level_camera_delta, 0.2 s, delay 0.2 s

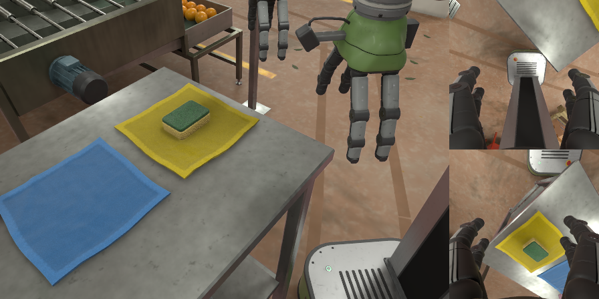R 78 323 669, 0 100 0, 11 0 -99, 119, tips 18 -68 147, 18 68 147, -18 68 147, -18 -68 147. L 169 303 380, 0 100 0, -7 0 100, 126, tips 18 74 147, 18 -74 147, -18 -74 147, -18 74 147. Camera 1358, -2 69 72, 100 2 0

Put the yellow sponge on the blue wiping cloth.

R438499480498470504479t500512500i500489500m500489500r500511500 L500499501
